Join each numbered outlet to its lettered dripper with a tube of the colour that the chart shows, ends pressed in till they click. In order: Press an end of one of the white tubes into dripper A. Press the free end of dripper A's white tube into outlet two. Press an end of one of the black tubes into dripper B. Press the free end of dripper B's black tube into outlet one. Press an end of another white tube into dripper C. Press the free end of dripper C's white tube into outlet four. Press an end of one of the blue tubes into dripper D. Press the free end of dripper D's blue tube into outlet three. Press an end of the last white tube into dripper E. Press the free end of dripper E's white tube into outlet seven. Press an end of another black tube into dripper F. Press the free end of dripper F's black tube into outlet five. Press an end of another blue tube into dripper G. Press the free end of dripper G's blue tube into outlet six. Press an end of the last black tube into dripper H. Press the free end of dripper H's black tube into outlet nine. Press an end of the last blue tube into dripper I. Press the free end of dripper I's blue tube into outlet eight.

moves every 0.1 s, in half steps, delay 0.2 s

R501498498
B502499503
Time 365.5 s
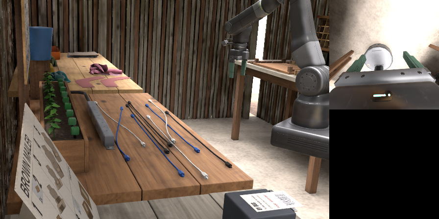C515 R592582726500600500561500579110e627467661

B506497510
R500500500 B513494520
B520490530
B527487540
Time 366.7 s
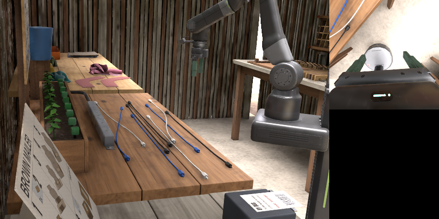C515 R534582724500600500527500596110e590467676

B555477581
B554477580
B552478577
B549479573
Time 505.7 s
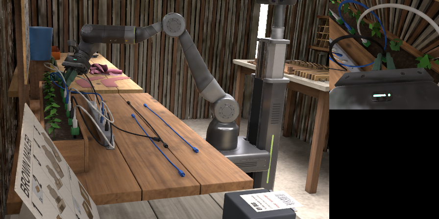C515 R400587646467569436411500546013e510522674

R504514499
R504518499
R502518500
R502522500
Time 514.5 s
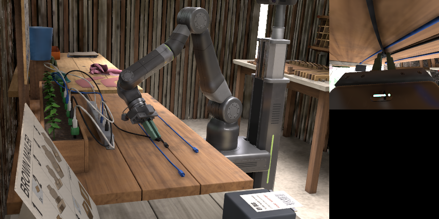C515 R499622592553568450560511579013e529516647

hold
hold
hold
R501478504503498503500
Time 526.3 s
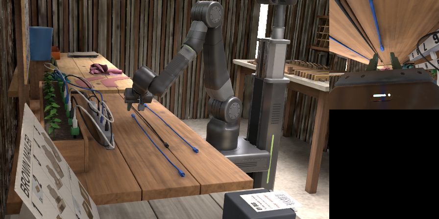C515 R472613660479571567404498472035e543509652

R500504516500500500487
R499512529502498500500
R496524538501498498500
R496532538501498498500
R499532529
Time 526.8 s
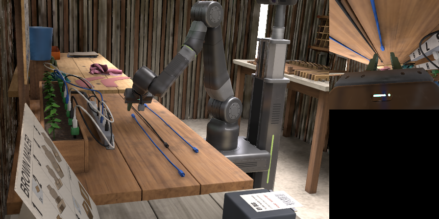C515 R471615664479571567404498471034e541509653

R500528516
R499520506
R501512504
hold
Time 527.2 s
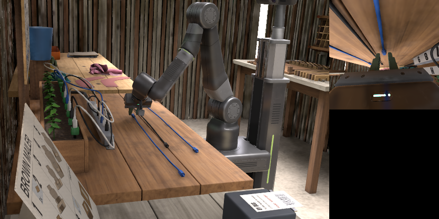C515 R471621669479571568404499471022e537511652

hold
R500500500500500500478
hold
hold
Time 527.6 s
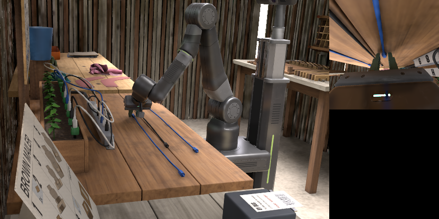C515 R471622669479571568404499471022e537511652

hold
hold
hold
hold
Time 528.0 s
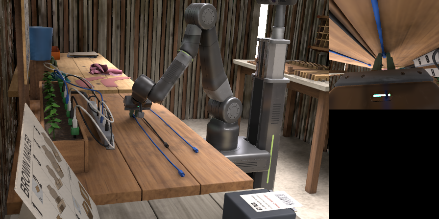C515 R470622669479571568404499471013e537511652

hold
R502478500498502499500
R502454500491504498500
R500432498480510494500
R493418497470516493500
R483404498461520491500
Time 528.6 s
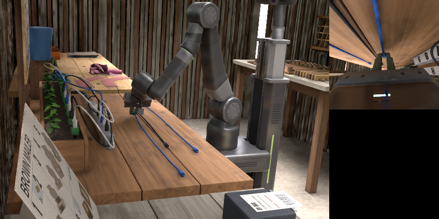C515 R471616669481574565404499473013e543508657

R475398498455522492500
R463396498453524492500
R449400500454524494500
R434408501452524499500
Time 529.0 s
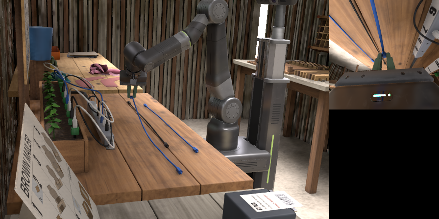C515 R465593668496593537400500490013e550505666

R425416503453524501500
R413426506453522501500
R401438507453522503500
R393452506452524507500
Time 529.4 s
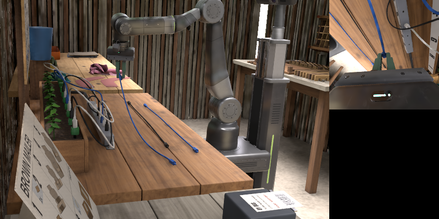C515 R449575669501600503400500508013e541507669

R388462505453524509500
R384476506454524513500
R380494505454524515500
R382512505452524515500
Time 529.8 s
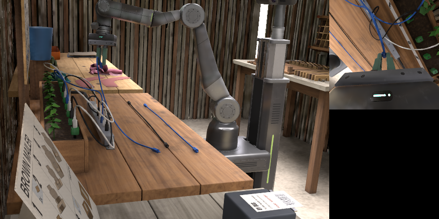C515 R428567670495596474403501522013e521515674

R386530504453524517500
R402548500457524518500
R421560496463522519500
R449562493476514514500
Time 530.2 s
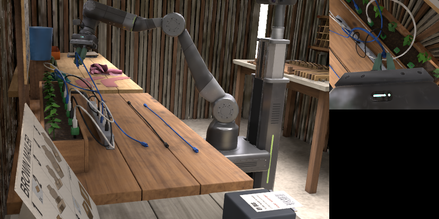C515 R403571671478581446408501538013e507525682

R472558494
R488546494
R497530495500502500500
hold
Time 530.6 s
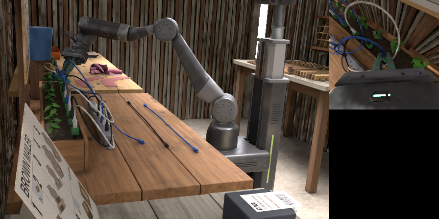C515 R393584670468571437411500545013e502529684

R503504497
hold
hold
hold
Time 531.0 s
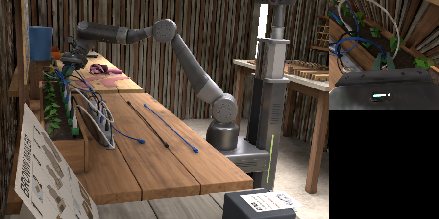C515 R393586670467570437411500546013e502529684

R502498500
hold
R501498498
hold
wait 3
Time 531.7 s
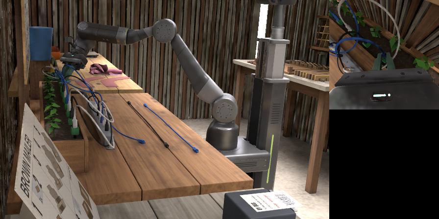C515 R393586670468571437411500546013e502529684

hold
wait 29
R504504499
R504512499500500498500
R504516499
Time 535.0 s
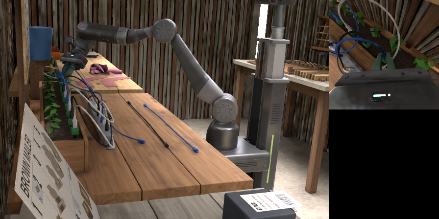C515 R393587670468571437411500546012e502529684

R502516500
R502516500
R503520497
R503522497
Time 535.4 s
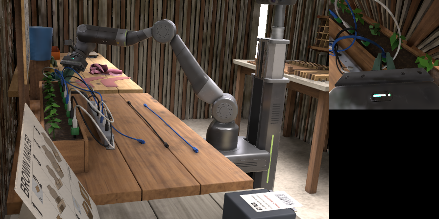C515 R393590670468570437411501546012e501530684

R501524498
R501520498
hold
hold
